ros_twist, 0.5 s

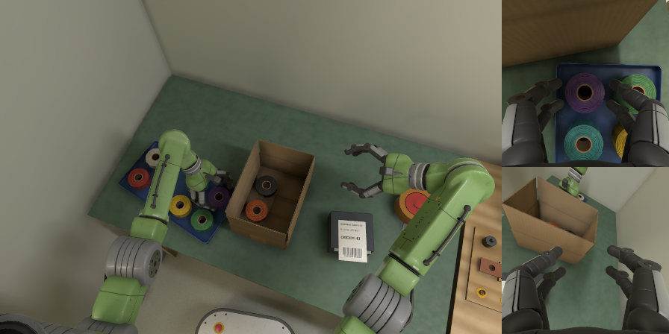R 578 -259 1114, 26 79 -56, 90 0 43, 66, tips 19 -41 147, 18 41 147, -18 41 147, -18 -41 146. L 534 113 905, -16 -34 -93, -91 41 0, 71, tips 19 44 146, 18 -43 147, -18 -43 146, -18 43 146. Base. Camera 190 -119 1901, 41 13 -90, 16 -98 -6

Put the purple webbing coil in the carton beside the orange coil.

right_twist: {linear: {x: 0.000, y: 0.000, z: 0.000}, angular: {x: 0.00, y: 0.00, z: 0.00}}
right_gripper: {position: 0.066}
right_thumb: {thumb_x: 0.000, thumb_y: 0.000, thumb_z: 0.000}
right_index: {index_x: 0.000, index_y: 0.000, index_z: 0.000}
right_middle: {middle_x: 0.000, middle_y: 0.000, middle_z: 0.000}
right_ring: {ring_x: 0.000, ring_y: 0.000, ring_z: 0.000}
left_twist: {linear: {x: 0.000, y: 0.001, z: -0.030}, angular: {x: 0.00, y: 0.00, z: 0.00}}
left_gripper: {position: 0.071}
left_thumb: {thumb_x: 0.000, thumb_y: 0.000, thumb_z: 0.000}
left_index: {index_x: 0.000, index_y: 0.000, index_z: 0.000}
left_middle: {middle_x: 0.000, middle_y: 0.000, middle_z: 0.000}
left_ring: {ring_x: 0.000, ring_y: 0.000, ring_z: 0.000}
cmd_vel: {linear: {x: 0.000, y: 0.000}, angular: {z: 0.000}}
